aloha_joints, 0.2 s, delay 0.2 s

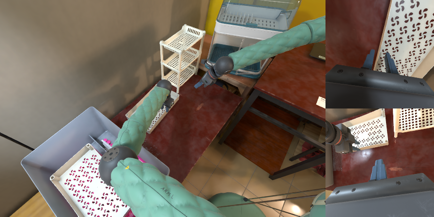R joints 84 42 -111 104 58 -39 52, 808 -108 230, 40 35 -85, 48 -87 -14, 0. L joints 62 26 -87 74 -113 75 -15, 854 94 80, -1 0 -100, 91 41 0, 30. Torso joints 827. Base. Camera 350 377 904, 51 -27 -82, -51 -86 -3
[1.082, 0.445, -1.513, 1.291, -1.965, 1.304, -0.266, 0.27, 1.460, 0.737, -1.937, 1.819, 1.012, -0.673, 0.900, 0.00, 0.827, 0.000, 0.000, 0.000]

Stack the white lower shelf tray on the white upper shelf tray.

[1.042, 0.412, -1.528, 1.209, -1.982, 1.246, -0.306, 0.27, 1.460, 0.737, -1.936, 1.819, 1.012, -0.673, 0.900, 0.00, 0.827, 0.000, 0.000, 0.000]
